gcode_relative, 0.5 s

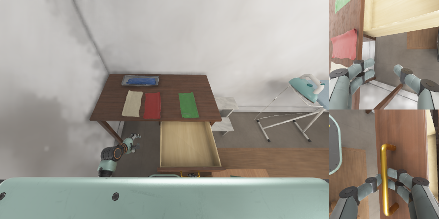R 177 -173 710, 71 28 -64, 67 0 74, 3, tips 0 -10 145, 12 12 146, -12 9 146. L 377 197 883, 55 -31 -78, -82 0 -57, 36, tips 0 27 145, 12 -26 147, -12 -26 147. Base. Head 0 55. Camera 123 24 1622, 57 -1 -82, 0 -100 1

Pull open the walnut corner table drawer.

T1 G91 G1 X-0.4 Y0.0 Z0.1 A0.0 B0.0 C0.0 S0.0
T2 G91 G1 X-0.5 Y0.0 Z0.2 A0.0 B0.0 C0.0 S36.3
M100 (base) -8.4 0.0 0.0
